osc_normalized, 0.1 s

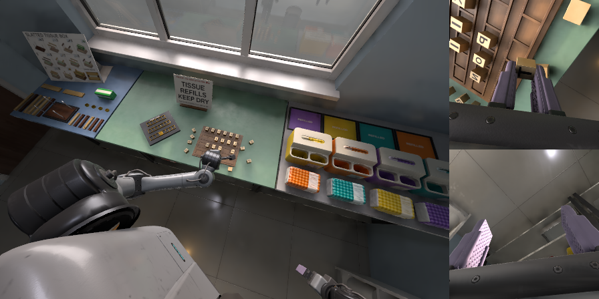R 280 -369 888, 0 0 -100, 0 100 0, 94. L 372 277 873, 27 22 -94, -69 -63 -35, 23. Base. Head 45 66. Camera 202 42 1653, 29 29 -91, 71 -71 0

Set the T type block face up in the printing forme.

[0.000, 0.000, 0.000, 0.000, 0.000, 0.000, -1.00, -0.007, 0.145, 0.003, -0.027, 0.017, 0.044, 1.00, 0.000, 0.000, 0.000, 0.000, 0.000]
